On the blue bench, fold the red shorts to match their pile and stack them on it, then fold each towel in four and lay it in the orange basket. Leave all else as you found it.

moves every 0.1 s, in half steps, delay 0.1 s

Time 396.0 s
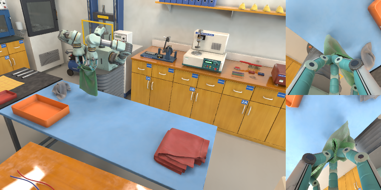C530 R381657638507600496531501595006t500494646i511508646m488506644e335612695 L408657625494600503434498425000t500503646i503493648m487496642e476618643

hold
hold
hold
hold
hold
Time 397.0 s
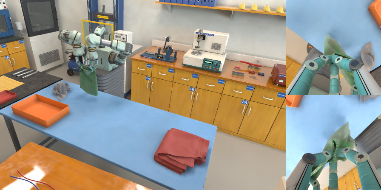C530 R381657638507600496531501595006t500494646i511508646m488506644e335612695 L408657625494600503434498425000t500503646i503493648m487496642e476618643

hold
hold
hold
hold
hold
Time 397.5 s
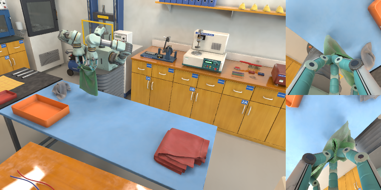C530 R381657638507600496531501595006t500494646i511508646m488506644e335612695 L408657625494600503434498425000t500503646i503493648m487496642e476618643

hold
hold
B500502500
B500510500
B500522500
L506498500501500502500 B500536501
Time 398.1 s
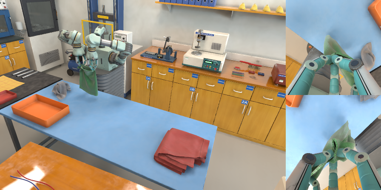C530 R382657638507600496531501595006t500494646i511508646m488506644e336612695 L409657624494600503434498425000t500503646i503493648m487496642e477618643

B501547501
B501555502
B501560501
B500563502
B500562501
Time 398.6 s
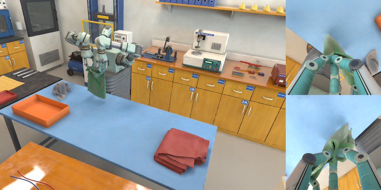C530 R404657627506600497531501595006t500494646i511508646m488506644e357612684 L431657613493600503435498424000t500503646i503493648m487496642e499618633

B500557501
B501550501
B501541501
B501530501
B500517500
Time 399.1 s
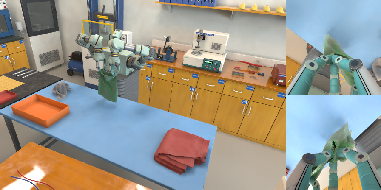C530 R429657614506600497531501595006t500494646i511508646m488506644e380612671 L456657601493600503435498424000t500503646i503493648m487496642e523618620

hold
hold
hold
hold
hold
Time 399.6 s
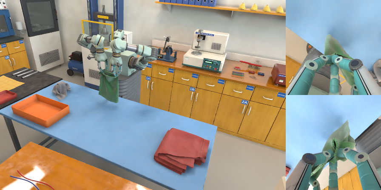C530 R431657613507600496531501595006t500494646i511508646m488506644e384612670 L458657600494600503435498424000t500503646i503493648m487496642e526618619

L506500500500500500500
hold
hold
hold
hold
